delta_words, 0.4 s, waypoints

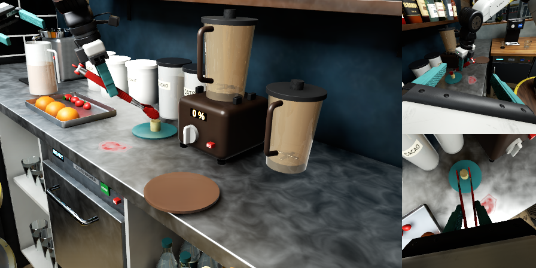R -243 265 976, 30 94 14, 43 0 -90, 31. L -502 123 1056, 86 24 -44, -50 32 -80, 110. Camera 1343, 1 37 93, 100 -4 0

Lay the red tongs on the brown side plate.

R left 17 up 11 near 69 cw 7 tipright 2 close 1 L tipaway 0
